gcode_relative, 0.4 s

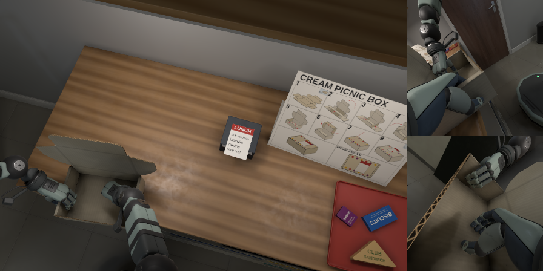R 515 20 874, -2 0 -100, 25 97 0, 32, tips 13 16 104, 17 60 105, 4 61 104, -10 63 102. L 438 165 891, -32 -12 -94, -15 99 -7, 3, tips 13 -34 102, 16 -50 104, 4 -50 104, -10 -52 101. Base. Camera 406 -318 1952, 35 11 -93, 30 -95 0

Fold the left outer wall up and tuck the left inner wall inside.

T1 G91 G1 X-0.8 Y-0.4 Z0.5 A0.0 B0.0 C0.0 S17.0
T1 M100 (thumb) 0.5 3.4 -1.1
T1 M100 (index) -0.1 -2.0 -0.1
T2 G91 G1 X-0.5 Y-0.5 Z-18.7 A0.0 B0.0 C0.0 S0.0
T2 M100 (thumb) -0.9 7.7 5.4
T2 M100 (index) 0.6 -2.6 1.7
T2 M100 (middle) 0.1 -0.4 -0.8
